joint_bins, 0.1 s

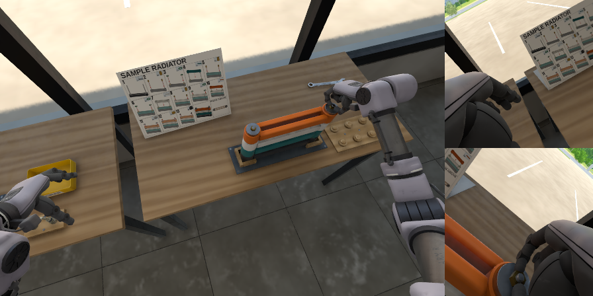R joints 19 43 87 46 -70 -6, 550 -534 241, -1 -1 -100, 100 6 -1, 4, tips 14 32 108, 22 58 109, 5 44 66, -12 41 58, -27 38 54. L joints 6 36 136 38 -93 33, 449 311 336, 0 -20 -98, -100 0 0, 96, tips 15 12 123, 26 -105 124, 5 -106 125, -16 -106 122, -40 -102 103. Torso joints 602. Base. Head -17 64. Camera 219 -18 873, 42 -13 -90, -30 -96 0

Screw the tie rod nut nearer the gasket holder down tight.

129 116 130 91 117 170 0 128 128 128 128 128 128 128 128 128 128 128 128 128 128 128 128 128 128 128 128 128 255 128 128 128 128 128 128 128 128 128 128 128 128 128 128 128 128 128 128 128 128 128
